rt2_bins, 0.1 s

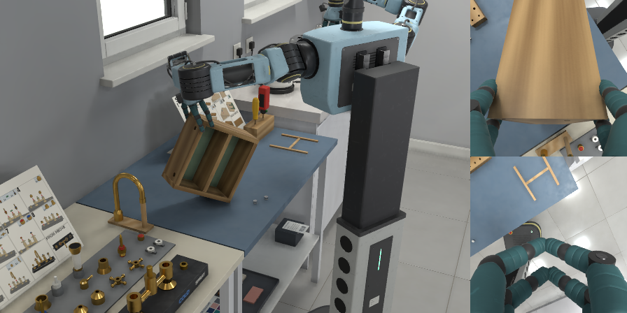R 475 -328 1325, 0 0 -100, -3 -100 0, 0, tips 19 -8 128, 19 2 126, -19 5 127, -19 -6 127. L 407 341 1149, -3 -28 -96, -100 9 0, 104, tips 19 60 132, 19 -61 132, -19 -61 131, -19 60 132. Base. Camera -1160 1236 1869, 75 -50 -43, -56 -83 0

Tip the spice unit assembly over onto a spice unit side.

0 128 128 128 128 128 128 255 128 124 131 128 133 134 128 133 134 128 123 133 127 126 130 140 127 128 50 128 128 128 128 128 128 128 128 128 128 128 128 128 128 128
